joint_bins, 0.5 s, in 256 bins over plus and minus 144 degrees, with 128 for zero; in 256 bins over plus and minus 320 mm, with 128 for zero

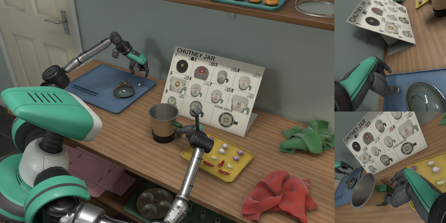R joints 104 45 -57 91 110 -61 57, 637 -36 94, -35 85 -41, 93 25 -28, 20, tips 15 23 124, 15 71 125, 7 43 74, -10 40 66, -21 39 59. L joints 143 67 -92 72 104 -79 -28, 656 426 97, 6 10 -99, -84 54 0, 27, tips 15 -16 124, 15 -73 125, 7 -43 74, -9 -41 66, -21 -39 60. Torso joints 36. Base. Camera 160 -889 878, 36 73 -58, 90 -44 0

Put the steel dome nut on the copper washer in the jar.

128 128 128 128 128 128 128 52 128 128 128 128 128 128 128 128 128 128 128 128 128 128 128 125 130 125 125 128 132 124 42 128 125 128 128 130 128 128 128 128 128 128 128 128 128 128 128 128 128 128
